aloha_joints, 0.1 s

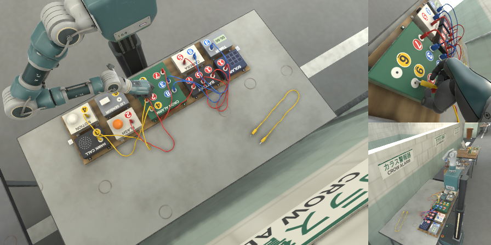R joints 11 58 -86 133 -2 -39 5, 181 -44 53, 24 -3 -97, 10 99 0, 11, tips 18 29 106, 18 65 108, 7 43 74, -10 40 66, -21 39 59. Torso joints 870. Base. Camera 630 -91 1187, -20 12 -97, 50 86 0
[0.193, 1.015, -1.495, 2.313, -0.038, -0.685, 0.086, 0.11, 0.018, 0.029, 0.106, 0.018, 0.065, 0.108, 0.007, 0.043, 0.074, -0.010, 0.040, 0.066, -0.021, 0.039, 0.059, 0.870, 0.000, 0.000, 0.000]

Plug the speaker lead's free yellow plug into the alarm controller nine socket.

[0.193, 1.015, -1.495, 2.313, -0.038, -0.685, 0.085, 0.03, 0.018, 0.034, 0.106, 0.019, 0.060, 0.108, 0.007, 0.043, 0.073, -0.010, 0.040, 0.066, -0.021, 0.039, 0.059, 0.870, 0.000, 0.000, 0.000]
